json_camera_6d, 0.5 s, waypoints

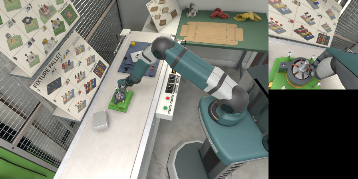R -86 15 1256, -6 70 71, -60 -59 54, 0, tips 15 41 125, 17 55 125, 7 45 63. Base. Camera 1077, -12 -60 -79
{"arm": {"position": [-0.086, 0.015, 1.256], "rotation": [-0.799, 0.391, -0.458, -0.599, -0.594, 0.538], "gripper": 0.000, "thumb": [0.015, 0.041, 0.125], "index": [0.017, 0.055, 0.125], "middle": [0.007, 0.045, 0.063]}, "base": [0.000, 0.000, 0.000]}

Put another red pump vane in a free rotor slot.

{"arm": {"position": [-0.093, 0.010, 1.261], "rotation": [-0.637, 0.630, -0.444, -0.766, -0.452, 0.457], "gripper": 0.000, "thumb": [0.016, 0.054, 0.120], "index": [0.018, 0.045, 0.121], "middle": [0.007, 0.045, 0.063]}, "base": [0.000, 0.000, 0.000]}
